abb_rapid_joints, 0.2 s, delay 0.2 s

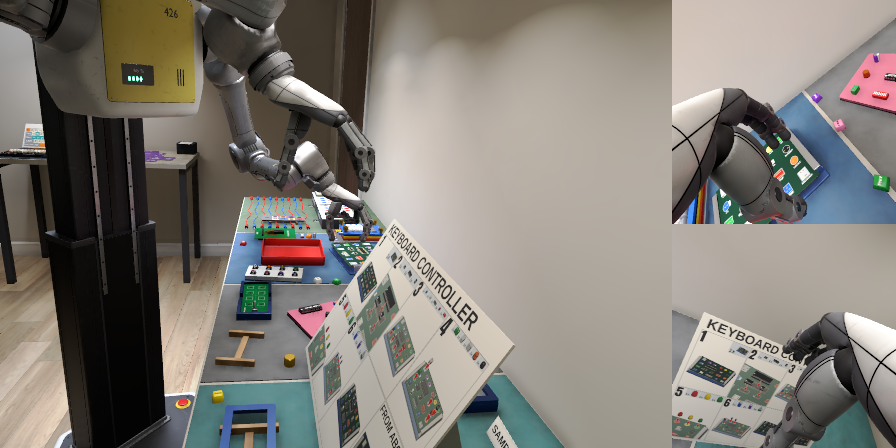R joints 84 58 -82 106 -119 51 -125, 622 -98 355, 5 3 -100, 91 41 6, 104, tips 9 -10 133, 25 112 135, 7 113 135, -11 113 131. L joints -17 33 -25 125 -15 -79 71, 405 368 106, 4 2 -100, -81 -59 -5, 65, tips 12 -10 134, 26 -92 135, 6 -92 135, -11 -43 72. Torso joints 906. Base. Camera 981 -641 480, -50 82 -28, 84 53 6
T_ROB_R: MoveAbsJ [83.7,58.1,-82.5,106.3,-119.0,50.9,-124.8], vmax, fine, tool0;
T_ROB_R: g_MoveTo 103.7;
T_ROB_R: Set_thumb [8.8,-10.0,133.1];
T_ROB_R: Set_index [24.9,112.2,134.9];
T_ROB_R: Set_middle [6.5,112.7,135.3];
T_ROB_R: Set_ring [-11.4,113.1,131.3];
T_ROB_L: MoveAbsJ [-16.8,32.9,-24.8,125.0,-15.5,-79.1,70.8], vmax, fine, tool0;
T_ROB_L: g_MoveTo 65.3;
T_ROB_L: Set_thumb [11.9,-10.0,134.0];
T_ROB_L: Set_index [26.1,-91.5,134.9];
T_ROB_L: Set_middle [6.5,-91.6,135.2];
T_ROB_L: Set_ring [-11.1,-43.2,71.5];
Set_torso [905.9];
Set_base [0.0,0.0,0.0];

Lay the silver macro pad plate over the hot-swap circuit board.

T_ROB_R: MoveAbsJ [83.9,58.2,-82.4,106.3,-118.8,51.0,-125.0], vmax, fine, tool0;
T_ROB_L: MoveAbsJ [-28.6,30.3,-14.1,127.7,-18.8,-83.3,81.0], vmax, fine, tool0;
T_ROB_L: g_MoveTo 65.2;
T_ROB_L: Set_thumb [11.6,-9.9,134.0];
T_ROB_L: Set_index [26.0,-91.7,134.9];
T_ROB_L: Set_middle [6.5,-91.7,135.2];
T_ROB_L: Set_ring [-11.1,-43.2,70.8];
Set_torso [904.2];
Set_base [0.0,-0.2,0.0];
